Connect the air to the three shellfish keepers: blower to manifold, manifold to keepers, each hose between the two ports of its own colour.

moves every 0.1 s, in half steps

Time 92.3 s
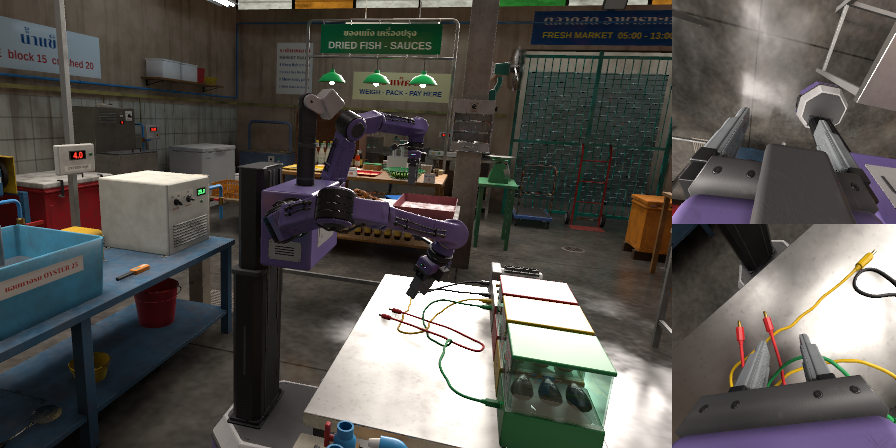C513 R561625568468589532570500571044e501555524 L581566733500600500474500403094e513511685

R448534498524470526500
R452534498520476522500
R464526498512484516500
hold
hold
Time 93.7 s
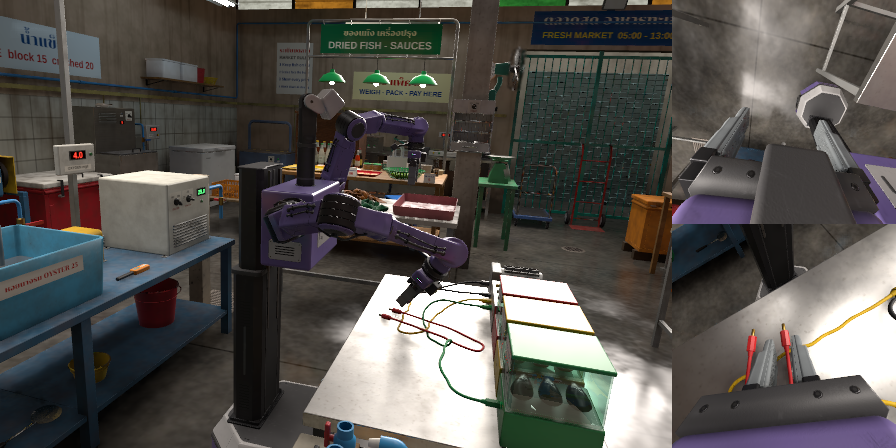C513 R552631569453581536560500580024e503560523 L581566733500600500474500403094e513511685

R474530522502502502500
R480528518502502502500
R486526512
R494522504
R500518500
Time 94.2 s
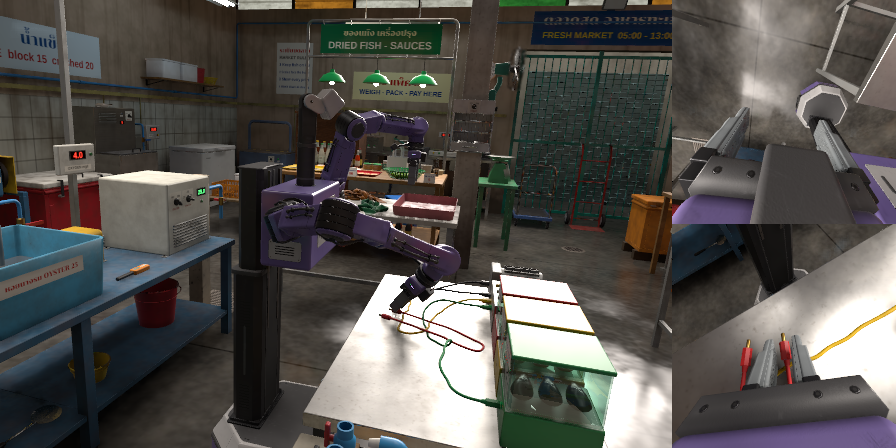C513 R548637572452579537561500579024e502562522 L581566733500600500474500403094e513511685

R508512494
R512506492
R510502492
hold
hold
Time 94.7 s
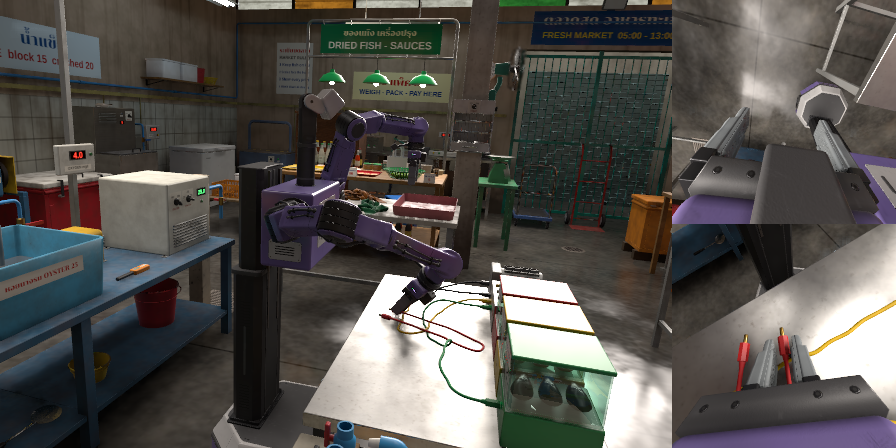C513 R550638571452579538562500579024e503563522 L581566733500600500474500403094e512511685

hold
R500500500500500500477
hold
hold
hold
R502496498
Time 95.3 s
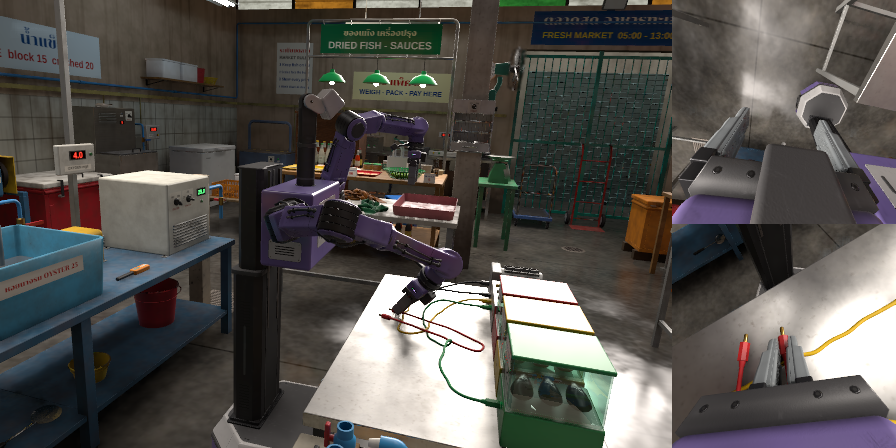C513 R550638571452579538562500579014e503563523 L581566733500600500474500403094e513511685

R506480494494504492500
R510462488488508484500
R514454484478510474500
R514456482472512468500
R516460480468512466500
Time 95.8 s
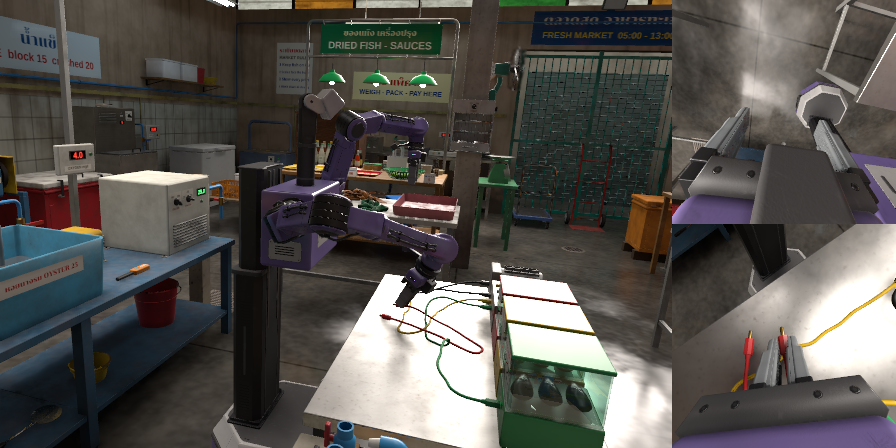C513 R552632568465589531566500575014e498559521 L581566733500600500474500403094e513511685

R520460478468516466500
R520456474474524474500
R520452474482534482500
R518460476490542492500
R516472480496548498500e476492494
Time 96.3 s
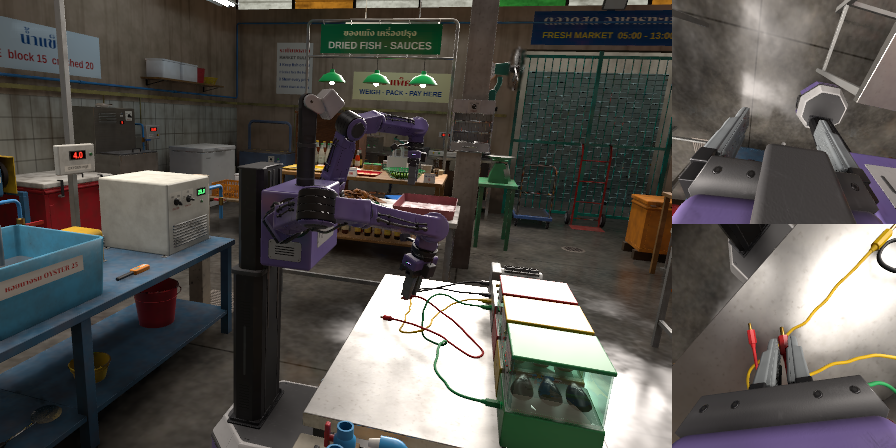C513 R556624564483596522579500561014e490555518 L581566733500600500474500403094e513511685

R514486484500550500500
R512494488502550500500
R510498488502550500500
R510498490504550502500
R510498490508550502500
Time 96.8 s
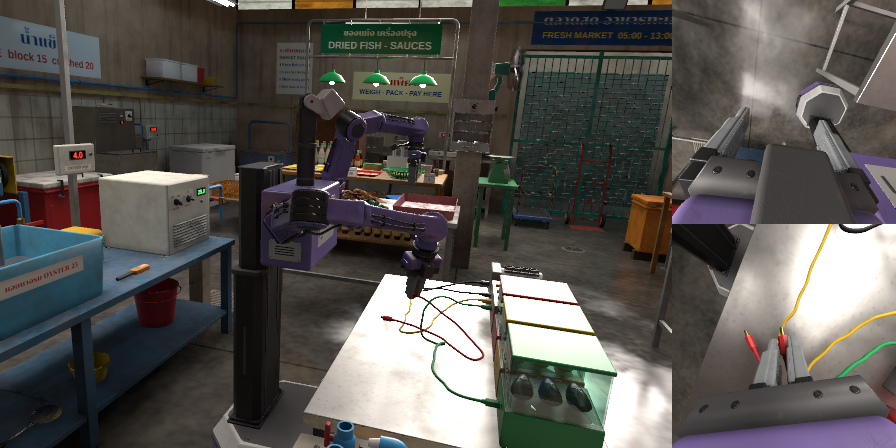C513 R558623561490596527594500535014e486556517 L581566733500600500474500403094e512511685

R512498490512552502500
R512500490514552502500
R512500490516552502500
R512498490516550500500
R512498490516550500500
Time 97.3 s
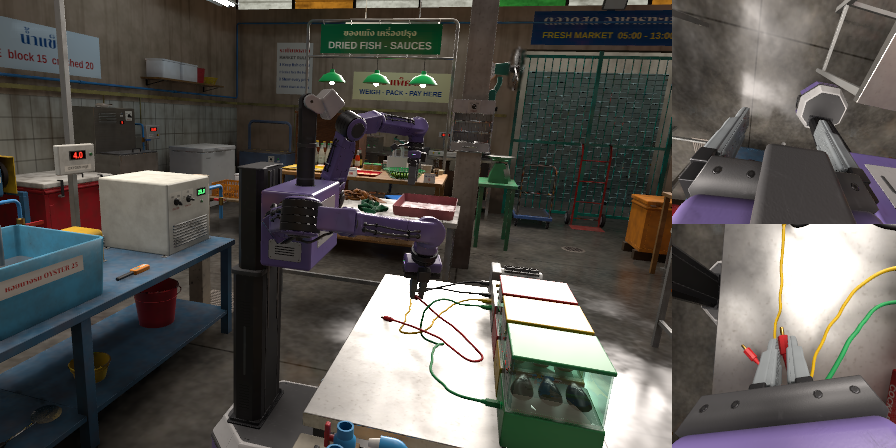C513 R560622559501593538600500498014e481560514 L581566733500600500474500403094e512511685

R514498490516550498500
R514498490516550498500
R514498488516550496500
R514498488514550496500
R514498486514550494500
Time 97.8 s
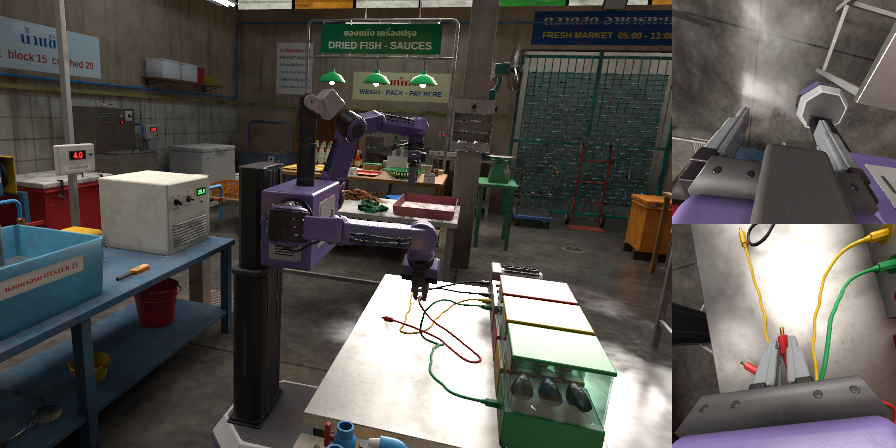C513 R563622557517588545594500465014e474565511 L581566733500600500474500403094e512511685

R514496486514552494500
R514498486514552492500
R516496486514552490500
R516498486512550490500
R516496484512550490500
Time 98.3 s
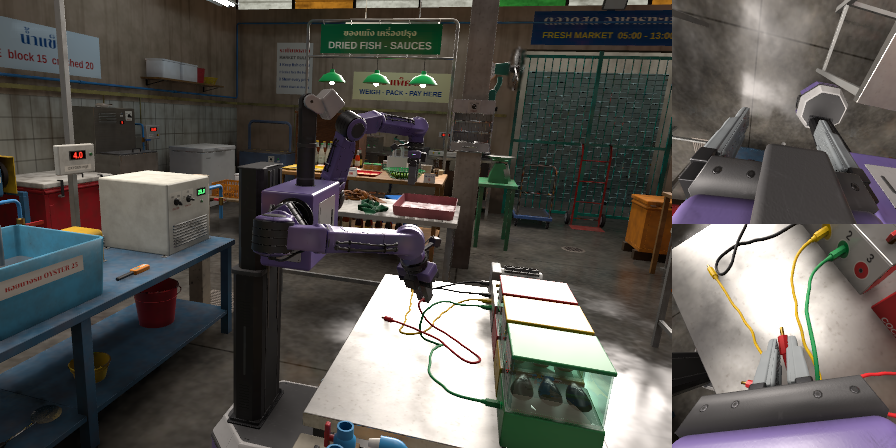C513 R566622555537582543576500435014e466570510 L581566733500600500474500403094e513511685

R516498484510550490500
R516496482510550488500
R514498482508550490500
R514498478504550492500
R514498476502552496500
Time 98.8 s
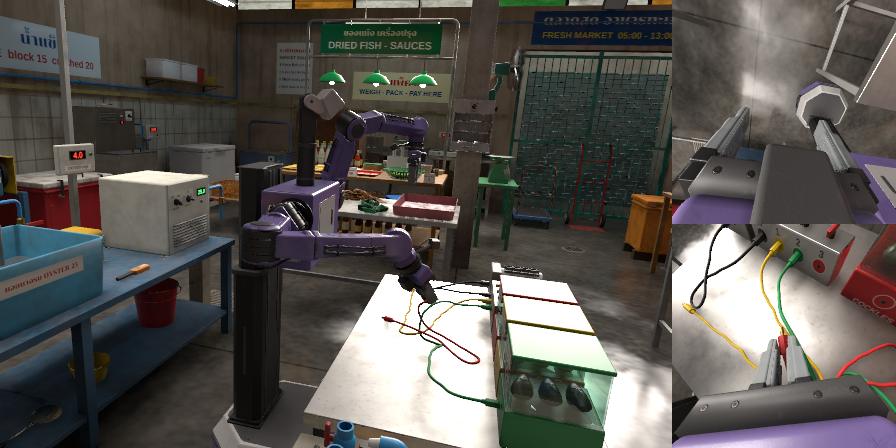C513 R569621551555577532551500414014e459575509 L581566733500600500474500403094e512511685

R516500472500552498500
R520500470500552498500
R524500464500552498500
R528502460500552500500
R532504452500552500500
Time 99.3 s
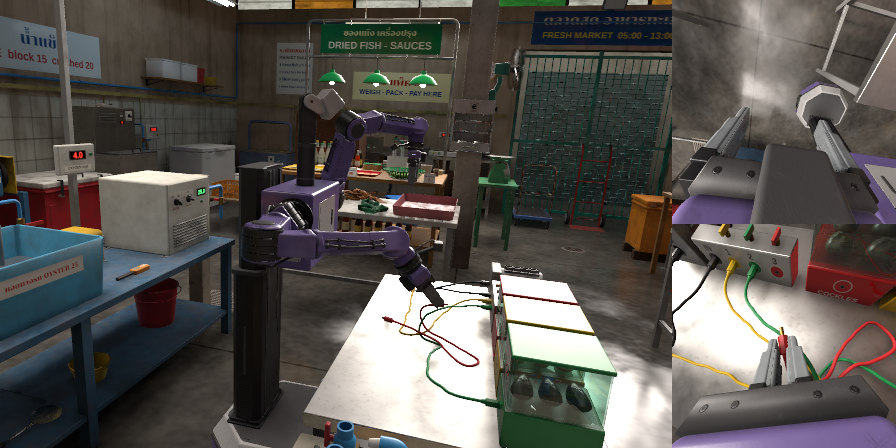C513 R574621545563577512518500402014e460575509 L581566733500600500474500403094e512511685

R540506440500552500500
R548508430500550498500
R559512420500550498500
R563520420500546498500
R564534430500542500500
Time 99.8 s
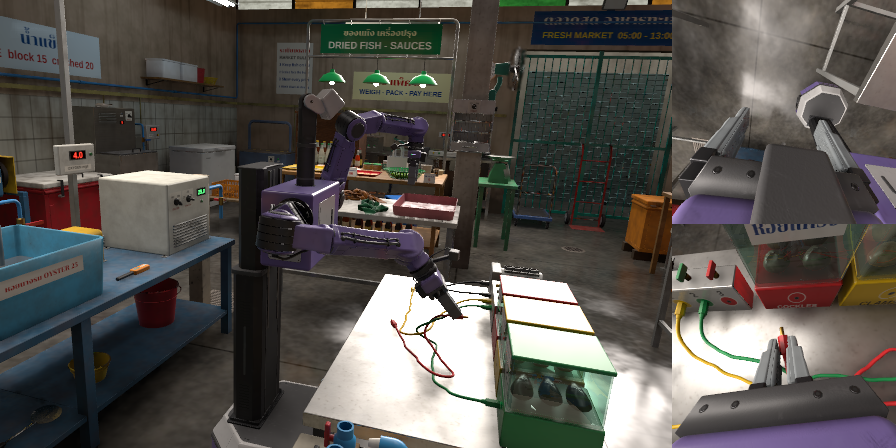C513 R582623532564577493488500401014e469569510 L581566733500600500474500403094e512511685

R562544446500534500500
R556542464500524500500
R548530476
R532516488
hold
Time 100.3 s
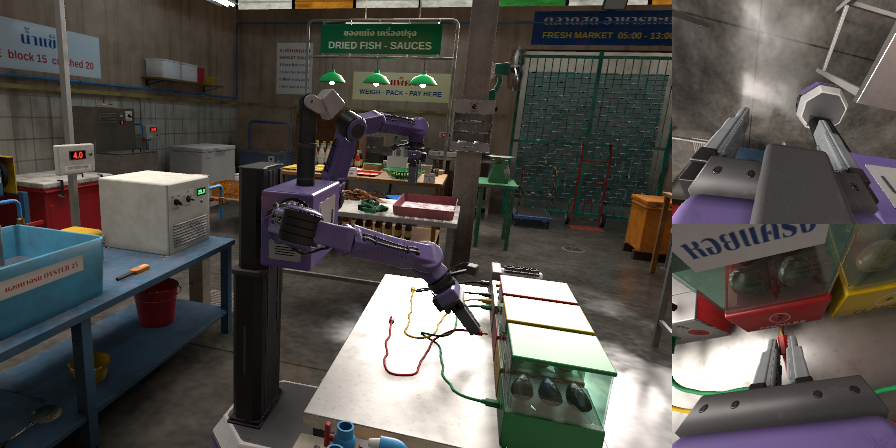C513 R593630525562577483473500404014e481566512 L581566733500600500474500403094e512511685

hold
hold
hold
R500500500500502500500
hold
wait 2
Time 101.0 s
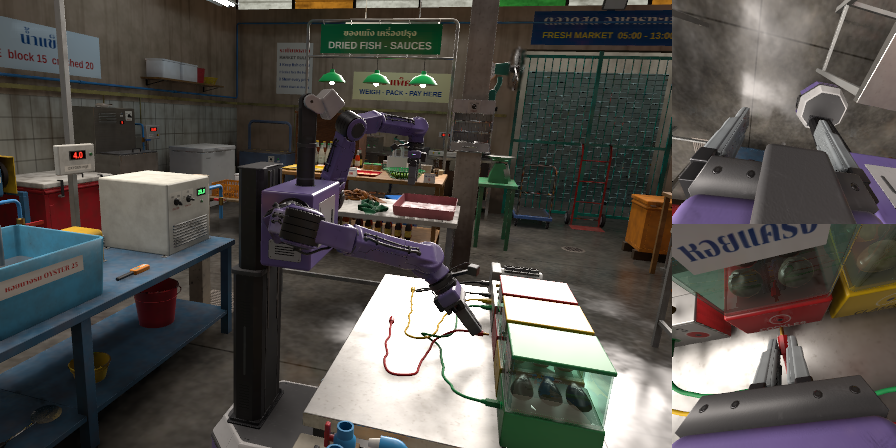C513 R594631524562577482472500404014e482566513 L581566733500600500474500403094e512511685

hold
R508500498498500498500
R516500494498502496500
R522500492
R524500492
R528500492498500498500
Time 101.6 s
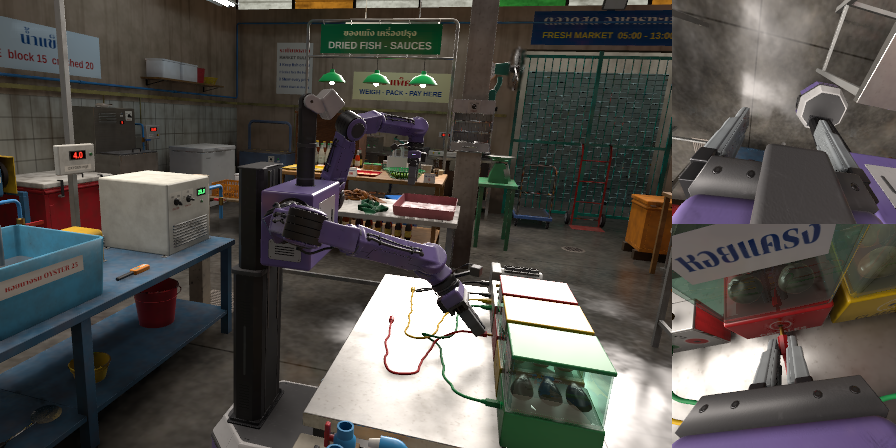C513 R596631524563576481471500404014e484565513 L581566733500600500474500403094e512511685

R532498490498500496500
R536498488
R540498486498500494500
R536498488
L506502498
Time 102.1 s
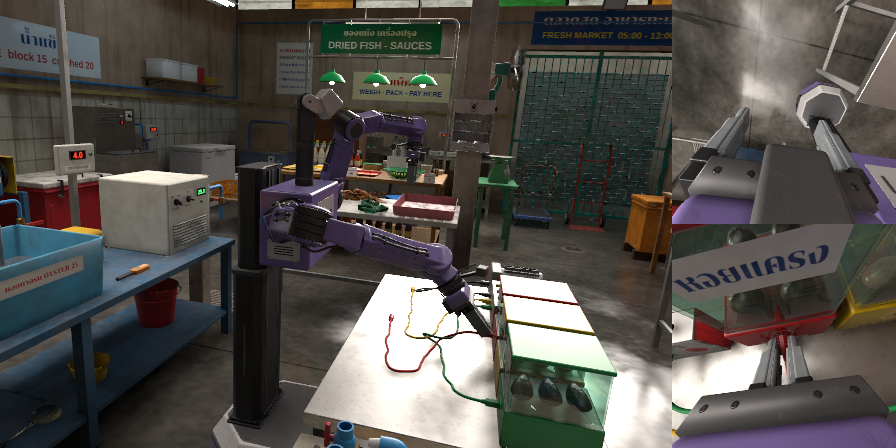C513 R600630523563576481471500404014e488565515 L580566734500600500474500403094e512511685

R528500488
R522500490
R510502496498500496500
R496502498500500498500
R492502500500500500500
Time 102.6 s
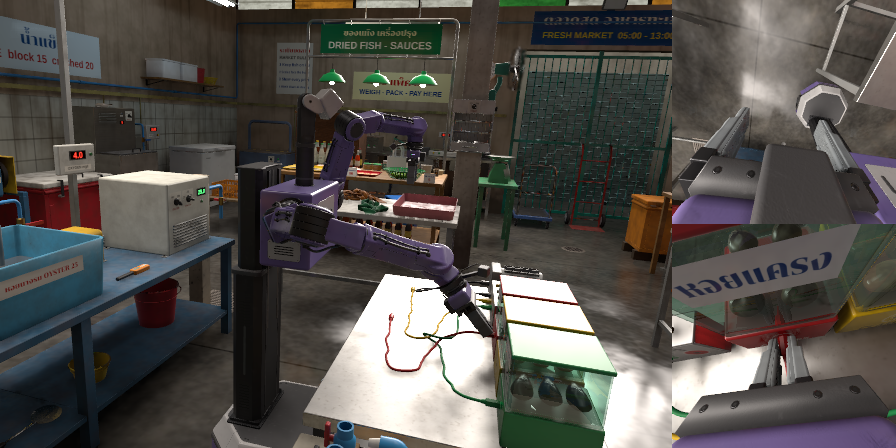C513 R600630523563575481471500404014e488565514 L580566734500600500474500403094e512511685

hold
hold
hold
R494502500 L500500498
hold
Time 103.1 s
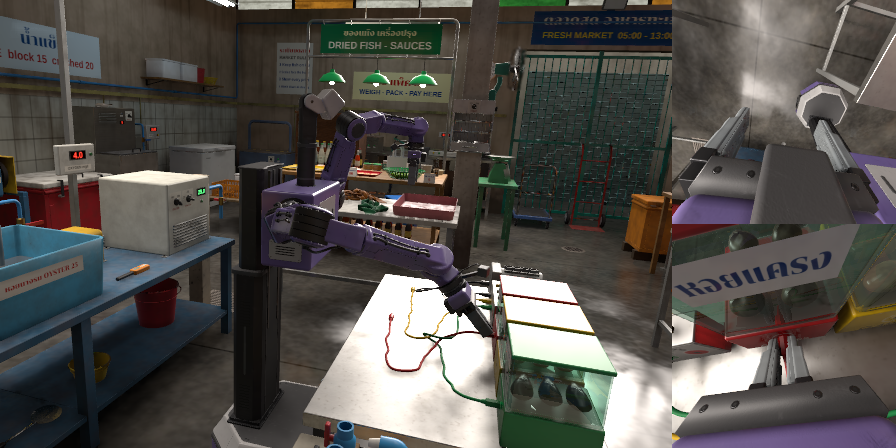C513 R600630523563575481471500404014e487565514 L581566733500600500474500403094e513511685

R494502500
R494502500500502502517
L498498500
hold
R500498500500500500500
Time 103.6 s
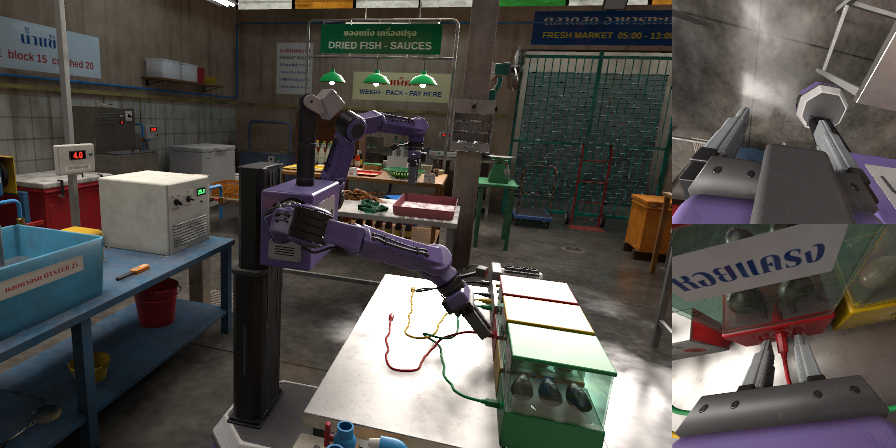C513 R599631522563576481471500404031e487565514 L581566733500600500474500403094e512511684

R500496504500500500507 L500500502
R488480506
R472458512500498500507
R452442518500488500500
R440438528500476500500
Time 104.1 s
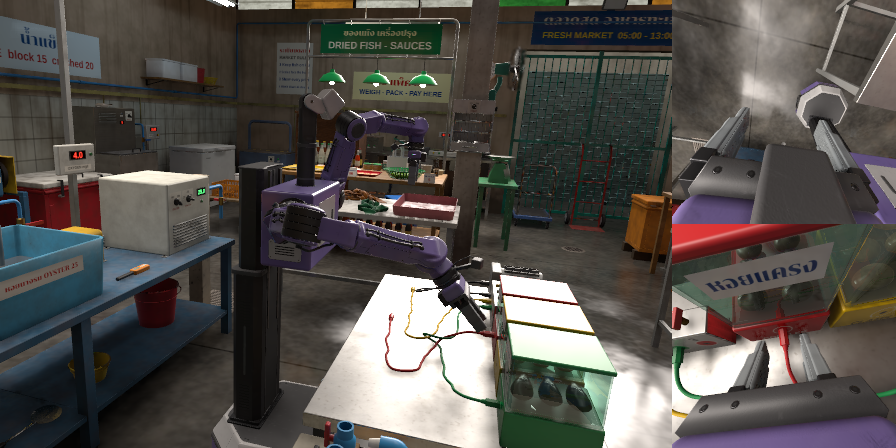C513 R595625524563575482473500404045e483564513 L581566733500600500474500403094e512511685

R438454532500464500500
R446474534500454500500
R452492534500450502500 L500500500
R456500532500448502500
R456502532502446502500
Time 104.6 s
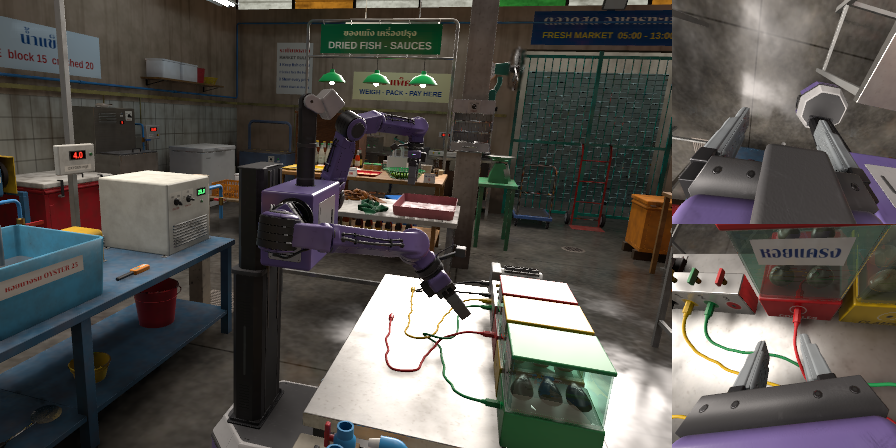C513 R585620530565576501503499400045e469568510 L581566733500600500474500403094e512511685

R456500532502446500500
R454500532502446500500
R454500532500446500500
R454500532500446500500
R454500532500446500500
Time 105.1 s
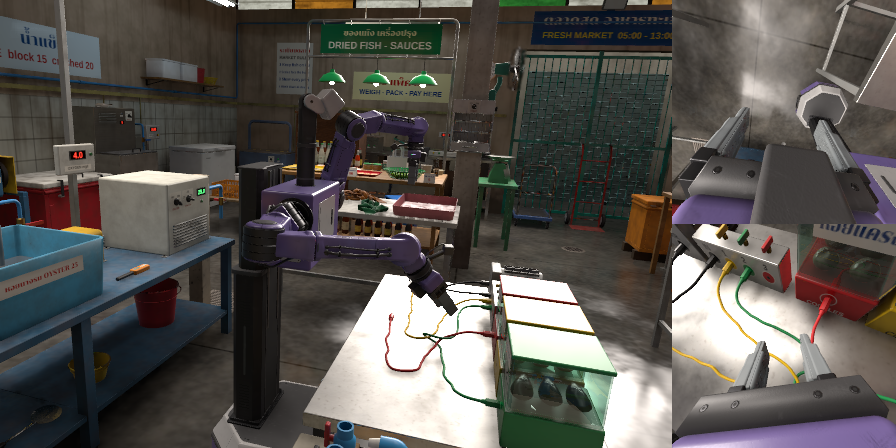C513 R576620536560576525538500407045e460574509 L581566733500600500474500403094e512511685

R452500532500446500500
R452500532500446500500
R452500530500446500500
R452500530500448502500
R450500530500448502500
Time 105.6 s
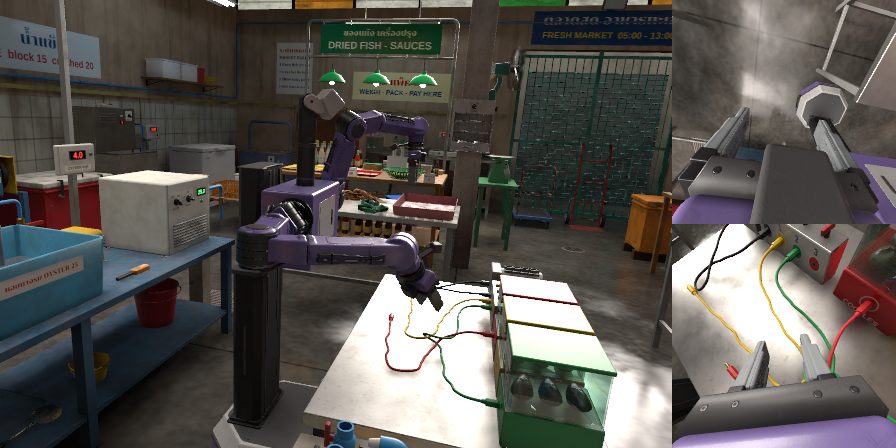C513 R566621542548576544568500426045e457577509 L581566733500600500474500403094e512511685

R450500530500446502500
R450500528500446500500
R448502528500446500500
R446506530500446500500
R442514532500448500500
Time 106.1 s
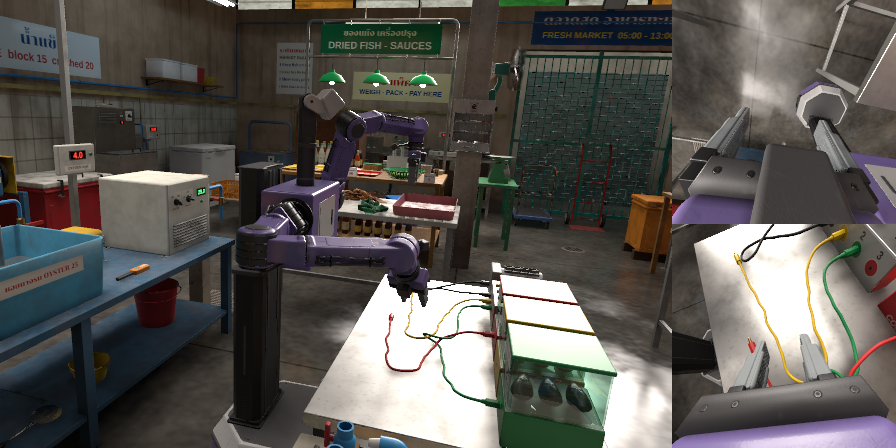C513 R556621548530576557589500455045e456577509 L581566733500600500474500403094e512511685

R436530534500450500500
R430544536500454502500
R434552532500462502500
R444548528500472502500
R464536518500482500500
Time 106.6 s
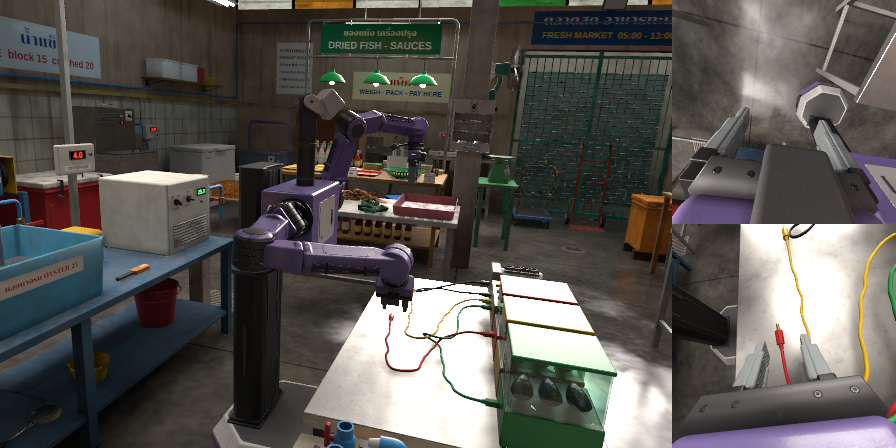C513 R544629554513576563598500480045e454580510 L581566733500600500474500403094e512511685

hold
hold
hold
hold
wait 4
R502510510498502500485
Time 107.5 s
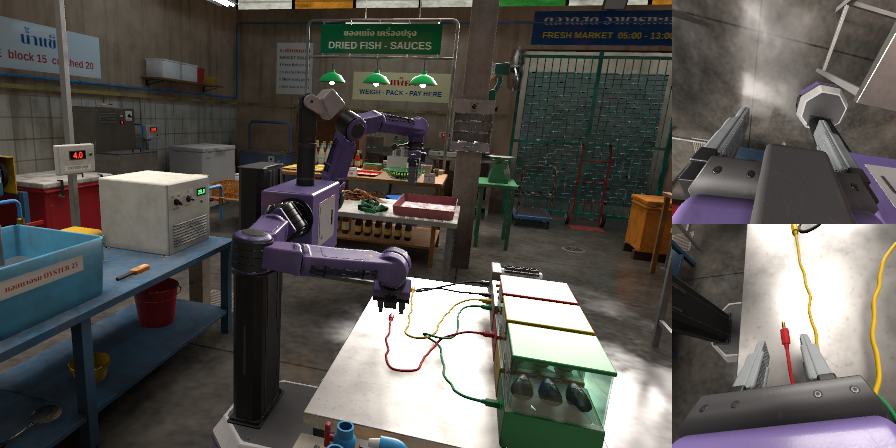C513 R543631555511576564598500483045e454580510 L581566733500600500474500403094e512511685

R504520520498502500479
R506532526
R506536526
R504534520
R502528514
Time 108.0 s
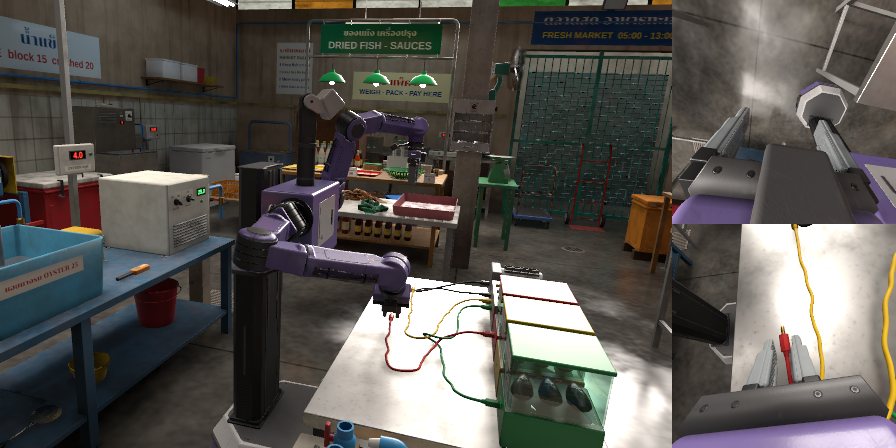C513 R544636559512577563598500482024e456579509 L581566733500600500474500403094e512511685

R500518506500502500500
hold
R500504500
hold
hold
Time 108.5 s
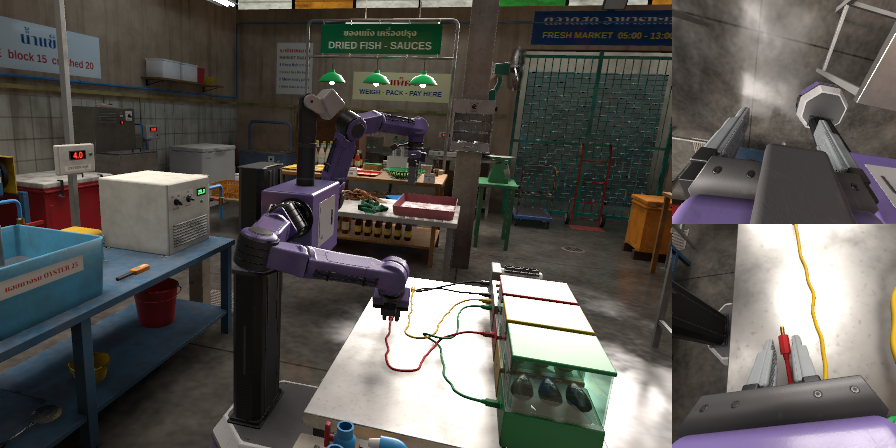C513 R544638559512577563598500481024e456579509 L581566733500600500474500403094e512511685

R500500500500500500477
hold
hold
hold
R504486500500502500500
R512464500500506500500
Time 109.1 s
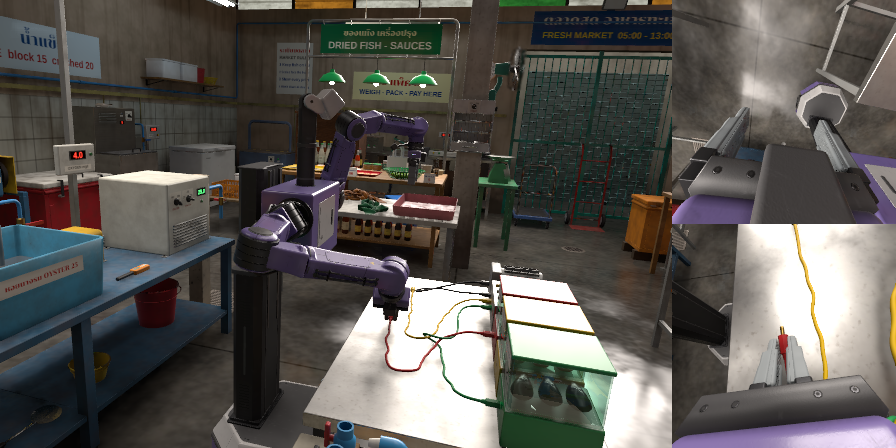C513 R544638559512577563598500481013e456579509 L581566733500600500474500403094e512511685

R526434502500514500500
R542410502500526500500
R556410502500538500500
R562432502500546500500
R564460502500550500500
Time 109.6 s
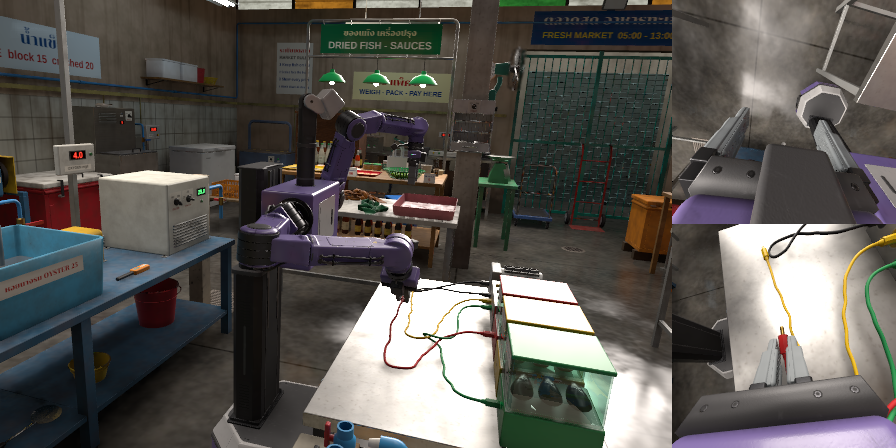C513 R552624560522577559593500464013e457577509 L581566733500600500474500403094e512511685

R562482502502552498500
R560492500502552498500
R560498500500554498500
R560500500500554498500
R558502500500554498500
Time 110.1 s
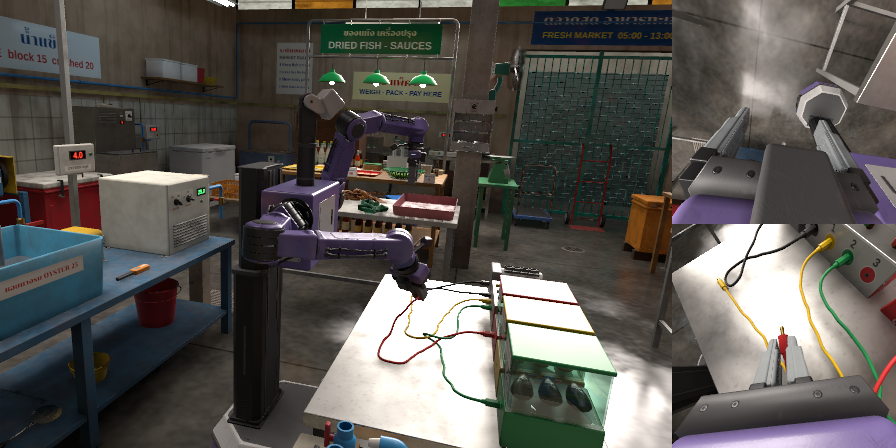C513 R565622560544577547573500432013e460574509 L581566733500600500474500403094e512511685

R558502500500554498500
R556502498500554498500
R556502498500554500500
R556502498500552500500e546472504
R556502498500552500500
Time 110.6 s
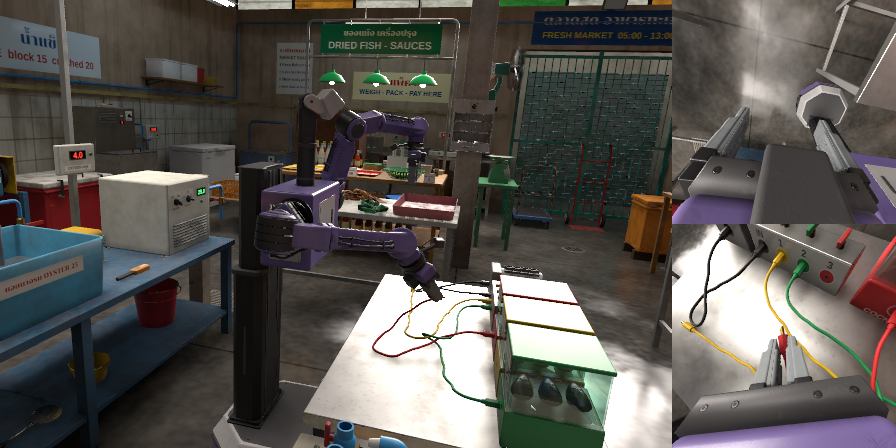C513 R576623559557577528545500411013e467569510 L581566733500600500474500403094e512511685

R556502498500554498500
R554500498500554498500
R554502498500554498500
R554500498500554498500
R554500496500554498500
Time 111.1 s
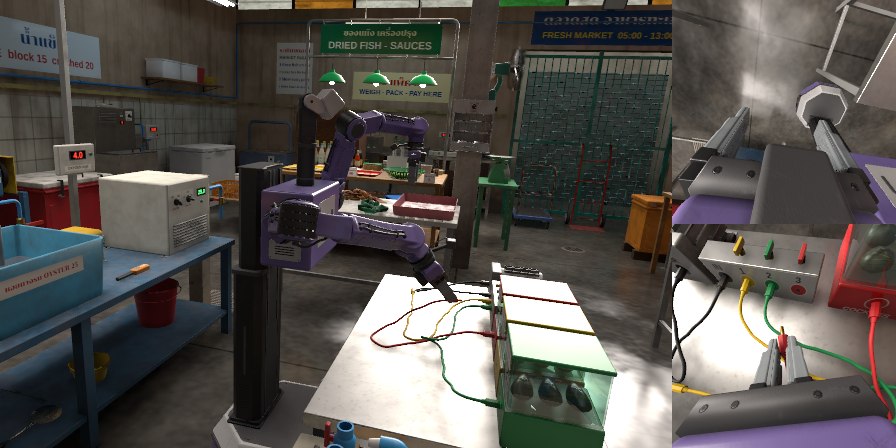C513 R586623559564577506511499401013e480562513 L581566733500600500474500403094e512511685

R552502496500554498500
R552506494500552500500
R552518494500548500500
R554536490500542500500
R552542488500532498500
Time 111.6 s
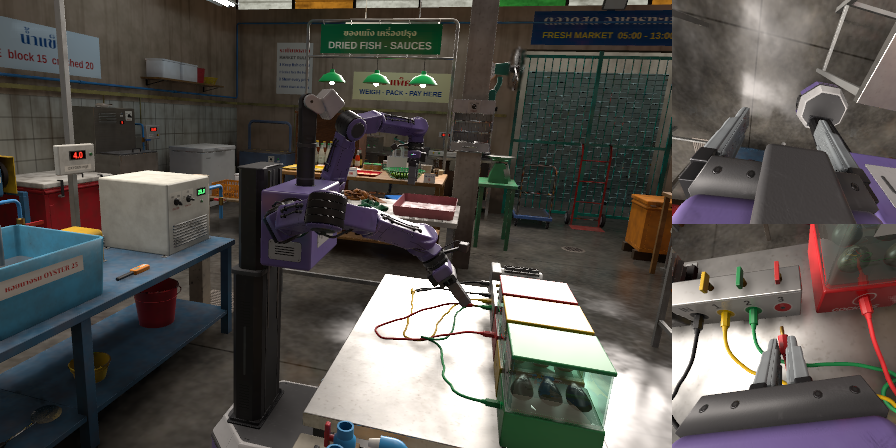C513 R597626558562577486478499402013e495557520 L581566733500600500474500403094e512511685

R550538486500520498500
R538524488
R524512492
hold
hold
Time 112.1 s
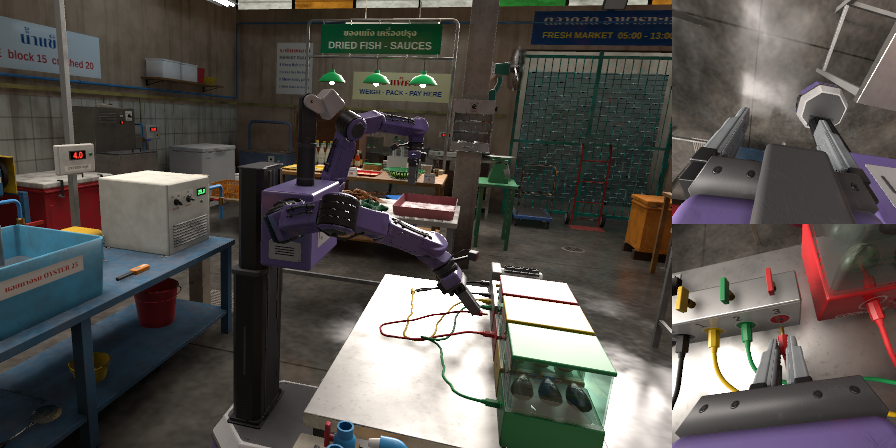C513 R603631556562576482472500404013e503559523 L581566733500600500474500403094e512511685

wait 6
R506500498500502500500
R514498496
R520500496
R524498494
R528498492
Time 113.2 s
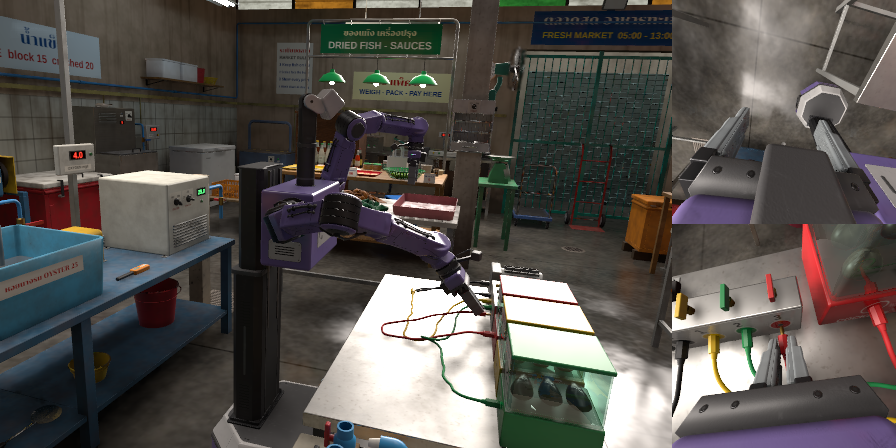C513 R605631555562576481472499404013e504559524 L581566733500600500474500403094e512511685

R534498490500500498500
R536498488
R540498486500500494500
R536498488
hold
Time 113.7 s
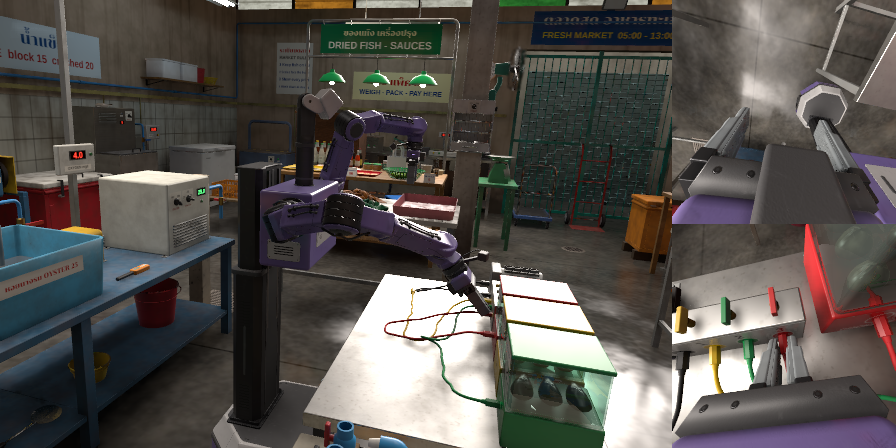C513 R609630554561577482472500404013e507560526 L580566734500600500474500403094e512511685

hold
R522500490498500494500
R510500494498500496500
R496502498498500498500
R494502500
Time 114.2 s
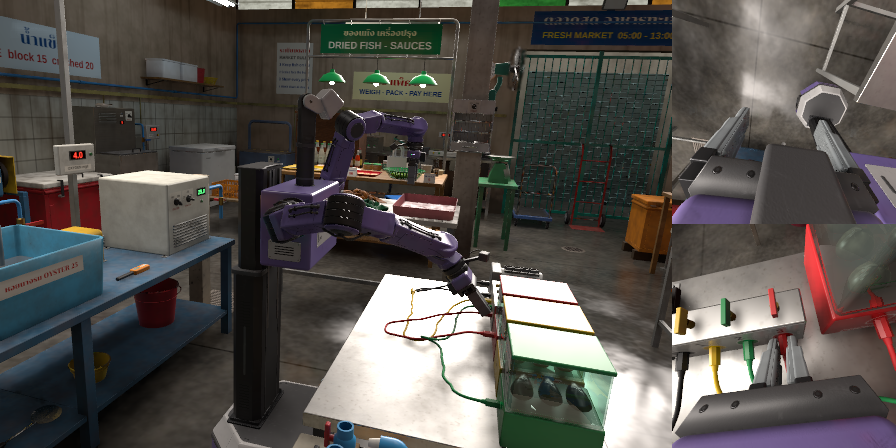C513 R609630554561577482472500404013e507560526 L580566734500600500474500403094e512511685

R494502500500500500500
hold
hold
L500500500
hold
R496502500500500502517
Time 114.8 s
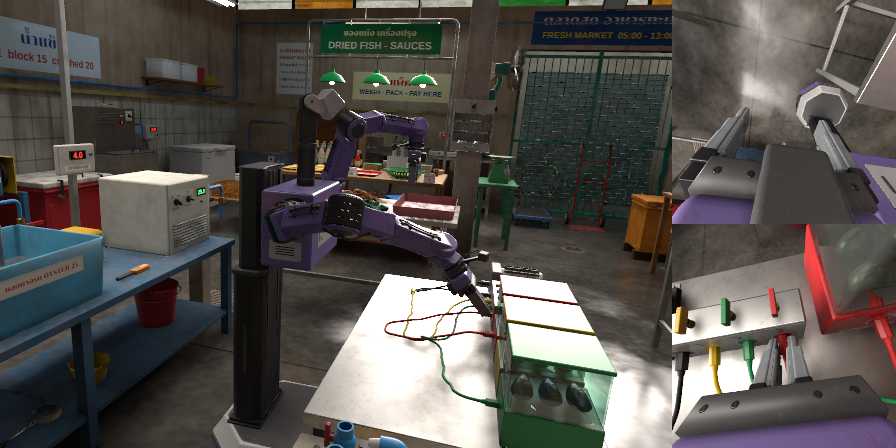C513 R609630554562576482472500404013e506560525 L581566733500600500474500403094e513511685

hold
hold
hold
R498496502500500500507
R486478506
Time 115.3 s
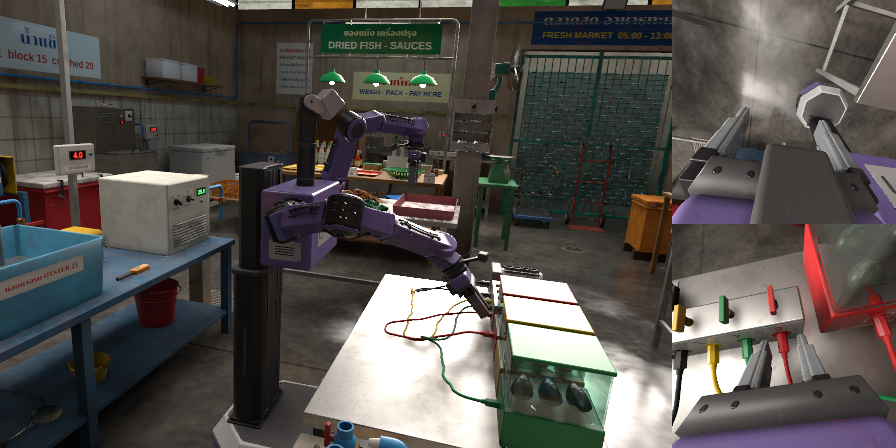C513 R608631554561577482472500404037e506560525 L581566733500600500474500403094e513511685

R470458512500498500507
R454442524500490500500
R446438536500478500500
R450454546500464500500
R458474552500454500500
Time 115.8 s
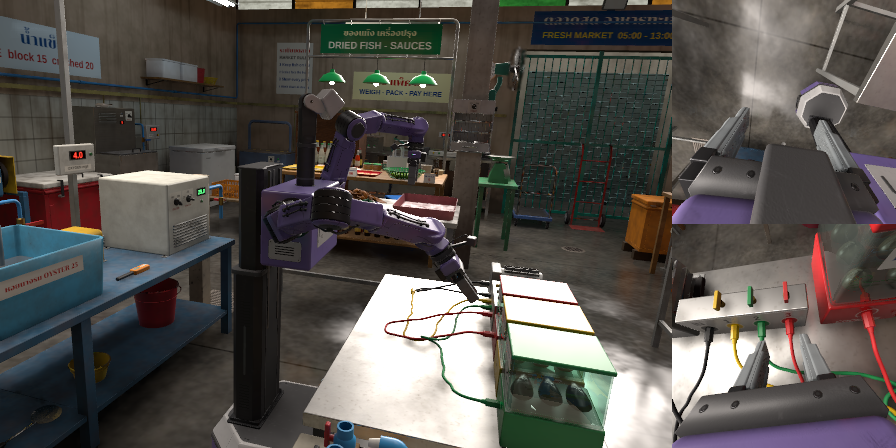C513 R600621560563577489483500401044e499556522 L581566733500600500474500403094e513511685

R466492552500450500500 L500500500
R470498554502448500500
R470500554502448500500
R470500554502446498500
R470500554500446498500
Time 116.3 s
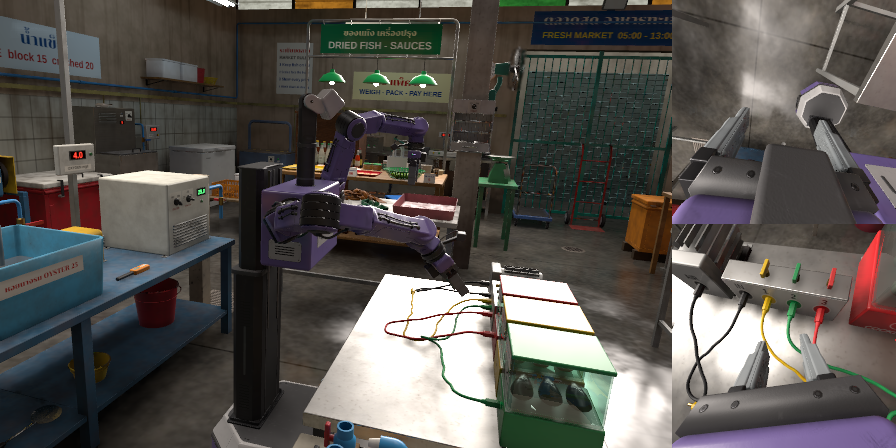C513 R594620570563577512518500402044e492558518 L581566733500600500474500403094e513511685

R470500552500446498500
R468500552500446500500
R468500552502448500500
R466500552502448500500
R466500552502448500500
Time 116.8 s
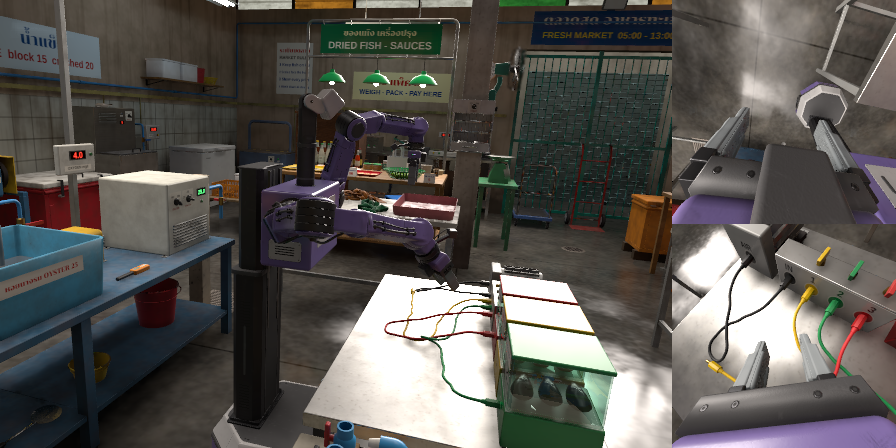C513 R588620580556576533551500414044e489560516 L581566733500600500474500403094e513511685

R466500552500446500500
R466500552500446500500
R464500552500446498500
R464500552502446498500
R464500550502446500500
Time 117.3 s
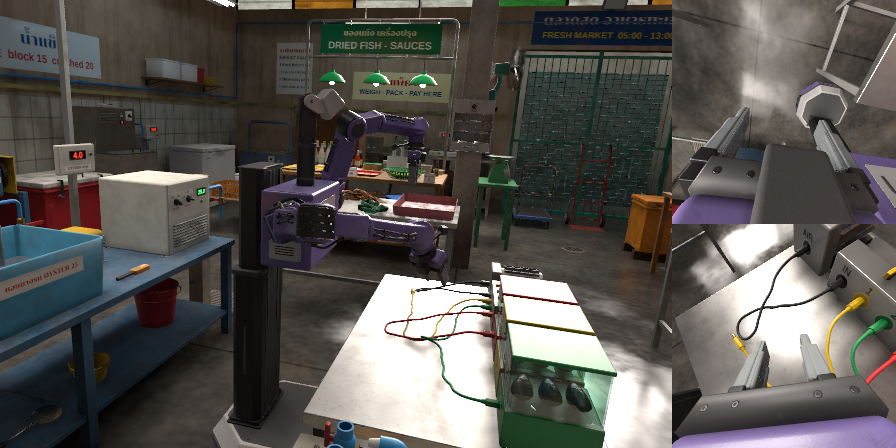C513 R581620590541576551578500437044e490563516 L581566733500600500474500403094e513511685

R464502550502446500500
R462506552502446500500
R458512554502448500500
R454530560500450500500
R452544562500454500500
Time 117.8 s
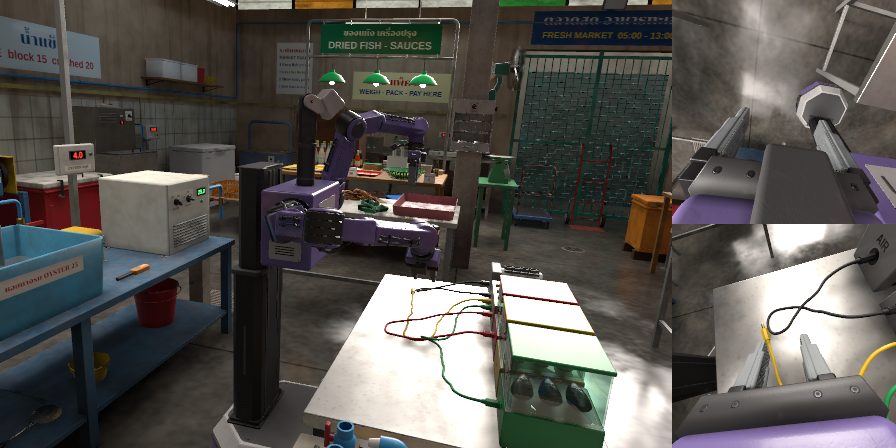C513 R574622599523576561594500465044e494566517 L581566733500600500474500403094e513511685

R456552558500462500500
R464548550502472500500
R476534532
R486518518500492500500
hold
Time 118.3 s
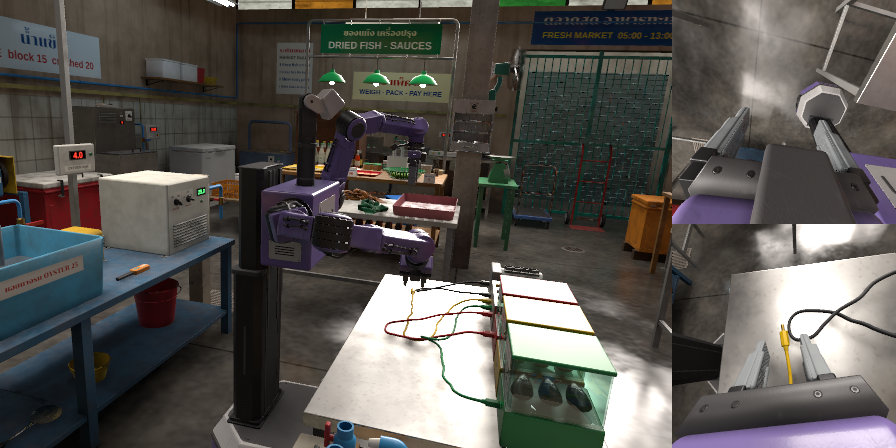C513 R567630608511575565599500483044e499569519 L581566733500600500474500403094e513511685

R498502502500498500500
hold
hold
hold
hold
hold
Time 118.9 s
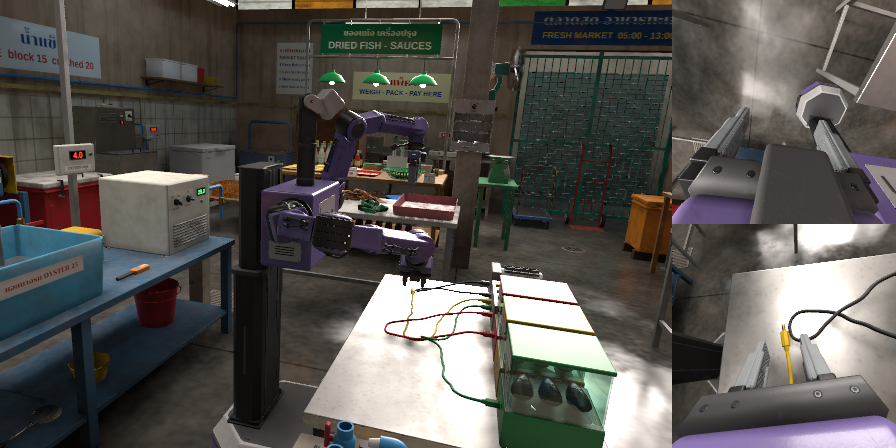C513 R567630608511575565599500484044e500570519 L581566733500600500474500403094e513511685

R502508506500500500488
R502516512500500498478
R504526518
R504528520
R504528518
